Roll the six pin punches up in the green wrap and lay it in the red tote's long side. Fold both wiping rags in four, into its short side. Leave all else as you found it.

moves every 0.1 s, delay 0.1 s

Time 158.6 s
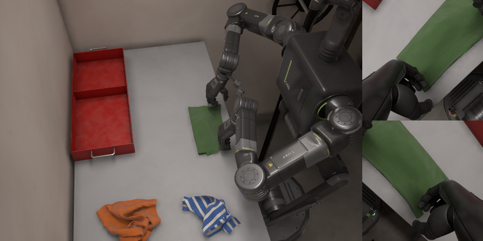C552 R545795508537592513413539469025t515526625i521567625m504567625r487567621l472569609e568739586 L553795456539592498592461496025t515473624i521433625m504433625r488433622l473431609e554741376

R485503496496503513500t500496500i500505500m500505500r500505500l500505500 L485503495499495513500t500505500i500495500m500495500r500495500l500495500
R481504496495504516500 L481504494499494516500m500496500
R481504496495504516500 L481504495499494516500
R481504496495504516500 L482504495499494516500
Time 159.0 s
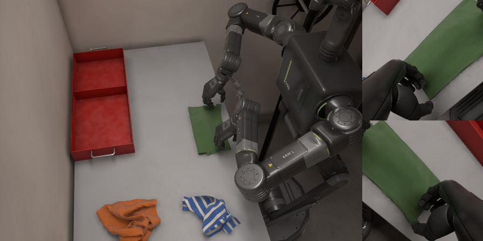C552 R538796506522597507407523471033t515523625i521571625m504571625r487572621l472573609e570739587 L547797455523597500597477502034t515477624i521429625m504429625r488428622l473426609e554741376

R481504496495505516500 L481504495499493516500e498501505
R481504496495505516500 L482505495499493516500
R483505496496504516500 L483506495499494516500
R488508497497502512500 L488508496499496512500
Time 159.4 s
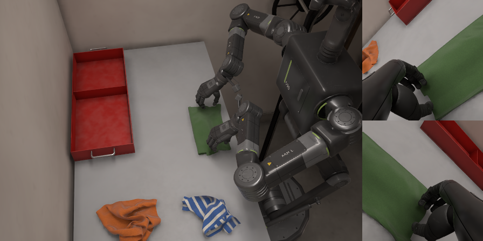C552 R530799505500600500403500477034t515522625i521571625m504572625r487572621l472574609e573742587 L538799453501600500599499512034t515478624i521428625m504428625r488428622l473426609e554742378

R493510497498501506500 L493510497
R497511498 L497511498500499502500
R499510498 L499510499
R500508499 L500508499
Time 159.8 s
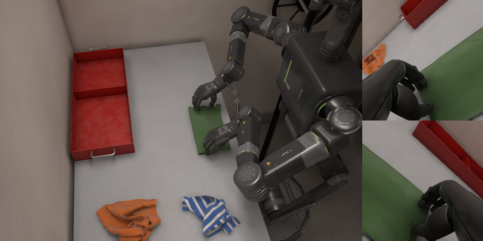C552 R527803504492600498403492478034t515522625i521572625m504572625r487572621l472574609e574745586 L535803452493600499599507515034t515478624i521428625m504428625r488428622l473426609e555745378

R501505500 L501506500
R501504500 L500505499
R501504500 L500505499
R500503499
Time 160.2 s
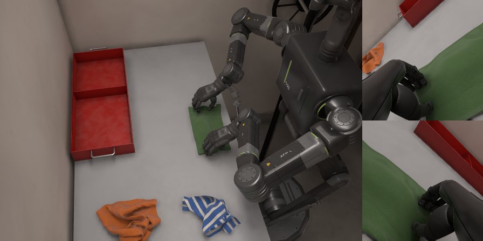C552 R527805504492600498403492478034t515522625i521572625m504572625r487572621l472574609e575745586 L535805453493600499599507515034t515478624i521428625m504428625r488428622l473426609e556746379

hold
Lt500501501
Rt501499500 Li500501501
Lt501501501
Rt501499500
